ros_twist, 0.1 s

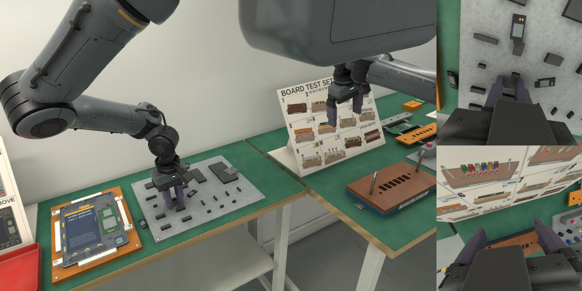R 238 -351 175, 1 -20 -98, -4 -98 20, 94. L 319 237 12, 0 0 -100, 10 -100 0, 26. Base. Camera -362 405 587, 78 -38 -49, -46 -89 -6

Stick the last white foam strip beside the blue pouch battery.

right_twist: {linear: {x: 0.000, y: 0.000, z: 0.000}, angular: {x: 0.00, y: 0.00, z: 0.00}}
right_gripper: {position: 0.094}
left_twist: {linear: {x: 0.001, y: 0.002, z: -0.007}, angular: {x: 0.00, y: 0.00, z: 0.00}}
left_gripper: {position: 0.026}
cmd_vel: {linear: {x: 0.000, y: 0.000}, angular: {z: 0.00}}
